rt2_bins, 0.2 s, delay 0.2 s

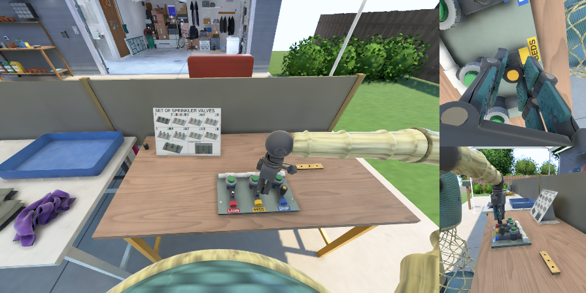R 492 -193 132, 0 0 -100, -85 53 0, 24. Base. Head 0 41. Camera 135 -1 663, 76 -1 -65, -1 -100 0

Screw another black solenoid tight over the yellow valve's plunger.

0 128 128 128 128 128 128 214 128 128 128 128 128
